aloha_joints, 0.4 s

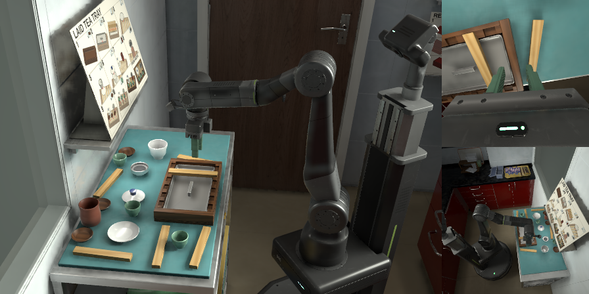R joints 42 19 81 1 79 -4, 346 -340 91, 1 0 -100, -62 -79 -1, 40. Torso joints 247. Base. Camera 884 890 927, -39 -76 -52, -90 44 2
[0.728, 0.332, 1.419, 0.010, 1.384, -0.064, 0.36, 0.247, 0.000, 0.000, 0.000]

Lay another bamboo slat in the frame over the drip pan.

[0.828, 0.394, 1.437, 0.007, 1.308, -0.069, 0.36, 0.247, 0.000, 0.000, 0.000]
